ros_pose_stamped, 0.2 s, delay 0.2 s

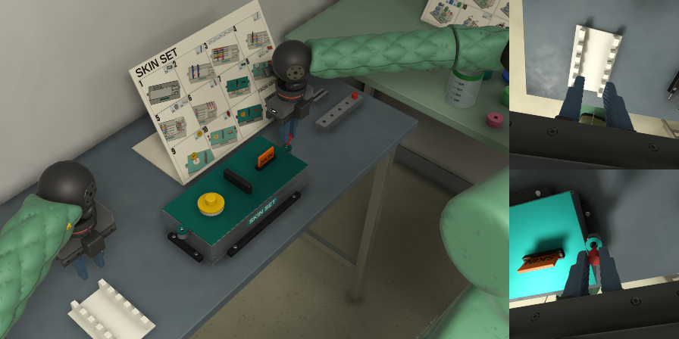R 753 -212 110, 0 0 -100, 19 -98 0, 14. L 647 340 161, 0 0 -100, 19 -98 0, 26. Camera -65 519 1099, 56 -43 -71, -60 -80 1
right_pose: {position: {x: 0.7535, y: -0.2122, z: 0.1099}, orientation: {x: 0.995, y: 0.097, z: -0.002, w: 0.000}}
right_gripper: {position: 0.0143}
left_pose: {position: {x: 0.6472, y: 0.3399, z: 0.1614}, orientation: {x: -0.995, y: -0.095, z: 0.001, w: 0.000}}
left_gripper: {position: 0.0255}

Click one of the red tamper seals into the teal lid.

right_pose: {position: {x: 0.7548, y: -0.2127, z: 0.1025}, orientation: {x: 0.995, y: 0.097, z: -0.001, w: 0.000}}
right_gripper: {position: 0.0000}
left_pose: {position: {x: 0.6471, y: 0.3398, z: 0.1615}, orientation: {x: -0.995, y: -0.095, z: 0.001, w: 0.000}}
